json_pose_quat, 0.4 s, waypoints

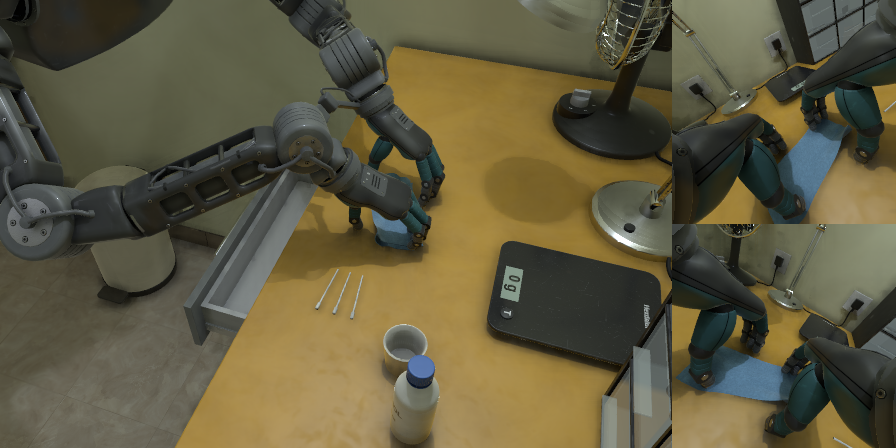R 627 -86 915, -2 16 -99, 95 30 3, 70, tips 15 6 124, 21 87 125, 4 94 124, -12 91 121. L 613 0 915, 4 -15 -99, -100 -7 -3, 71, tips 16 -2 123, 21 -87 125, 4 -88 125, -12 -88 122. Base. Camera 865 -679 1561, -34 62 -71, 88 48 0
{"right": {"position": [0.627, -0.086, 0.915], "rotation": [0.054, -0.590, -0.804, -0.060], "gripper": 0.070, "thumb": [0.015, 0.006, 0.124], "index": [0.021, 0.087, 0.125], "middle": [0.004, 0.094, 0.124], "ring": [-0.012, 0.091, 0.121]}, "left": {"position": [0.613, 0.000, 0.915], "rotation": [0.040, 0.727, -0.682, 0.068], "gripper": 0.071, "thumb": [0.016, -0.002, 0.123], "index": [0.021, -0.087, 0.125], "middle": [0.004, -0.088, 0.125], "ring": [-0.012, -0.088, 0.122]}, "base": [0.000, 0.000, 0.000]}

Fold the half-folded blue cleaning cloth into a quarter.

{"right": {"position": [0.625, -0.087, 0.915], "rotation": [0.055, -0.589, -0.804, -0.060], "gripper": 0.071, "thumb": [0.014, 0.002, 0.124], "middle": [0.004, 0.089, 0.126], "ring": [-0.012, 0.089, 0.121]}, "left": {"position": [0.611, 0.001, 0.917], "rotation": [0.038, 0.726, -0.683, 0.068], "gripper": 0.070, "thumb": [0.012, -0.003, 0.124], "middle": [0.004, -0.089, 0.125]}}
